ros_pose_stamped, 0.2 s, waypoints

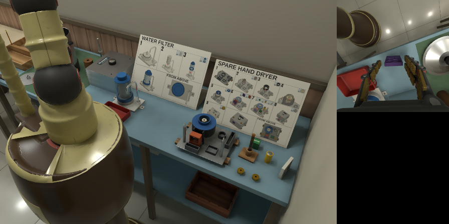R 265 433 74, 0 0 -100, 11 99 1, 75. Base. Camera -236 -666 969, 55 50 -67, 66 -75 -2
pose: {position: {x: 0.2651, y: 0.4329, z: 0.0742}, orientation: {x: 0.053, y: 0.999, z: 0.002, w: 0.001}}
gripper: {position: 0.0747}
base: {forward: 0.0000, left: 0.0000, turn_left: 0.000}

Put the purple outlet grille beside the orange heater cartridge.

pose: {position: {x: 0.2650, y: 0.4323, z: 0.0723}, orientation: {x: 0.053, y: 0.999, z: 0.003, w: 0.001}}
base: {forward: 0.0000, left: 0.0002, turn_left: 0.000}
